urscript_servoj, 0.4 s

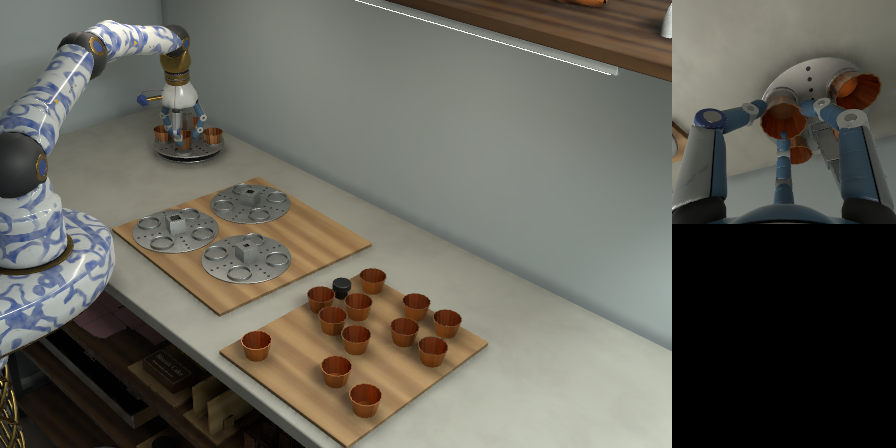R joints -41 71 -36 42 37 70 -24, 634 331 70, 6 5 -100, 74 66 8, 42, tips 0 -30 146, 25 14 146, -25 14 146. Torso joints 574. Base. Camera -443 -1236 917, 63 59 -50, 70 -71 4
servoj([-0.7231, 1.2345, -0.6234, 0.7278, 0.6394, 1.2292, -0.4276])
rq_move(179)
set_thumb([0.000, -0.030, 0.146])
set_index([0.025, 0.014, 0.146])
set_middle([-0.025, 0.014, 0.146])
set_torso([0.574])
set_base([0.000, 0.000, 0.0000])

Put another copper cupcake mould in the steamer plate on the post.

servoj([-0.7108, 1.2734, -0.6156, 0.6913, 0.6371, 1.2320, -0.4165])
rq_move(206)
set_thumb([0.000, -0.021, 0.143])
set_index([0.014, 0.007, 0.142])
set_middle([-0.013, 0.006, 0.141])
set_base([0.000, 0.000, -0.0001])
